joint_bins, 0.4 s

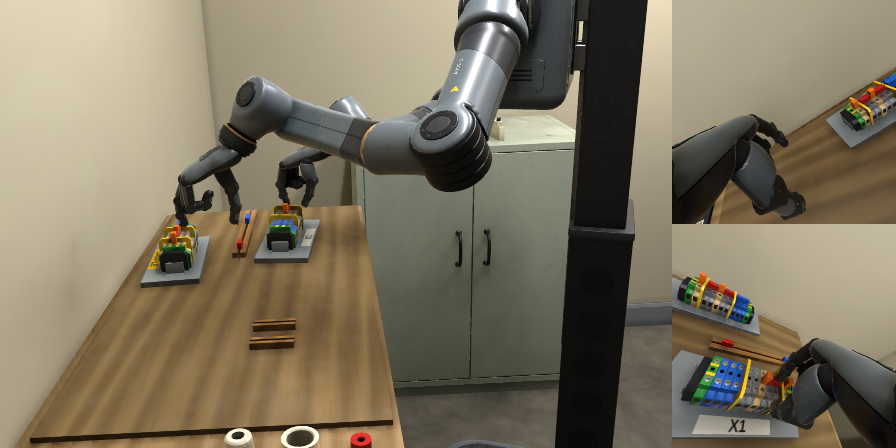R joints 31 19 -66 99 -8 -85 82, 515 38 101, 11 -1 -99, 99 -12 11, 14, tips 17 26 123, 25 67 125, 6 44 75, -13 40 66. L joints -3 58 -12 120 22 -75 63, 516 397 174, 1 0 -100, -87 -49 -1, 46, tips 16 -3 123, 27 -89 125, 6 -44 74, -13 -40 66. Torso joints 805. Base. Camera -106 1371 546, 35 -88 -33, -93 -35 -5

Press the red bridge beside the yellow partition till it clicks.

127 127 126 124 126 131 130 36 128 128 128 128 128 127 128 128 128 128 128 128 129 128 128 127 128 128 128 124 128 128 128 128 128 128 128 128 128 128 128 128 128 128 128 128
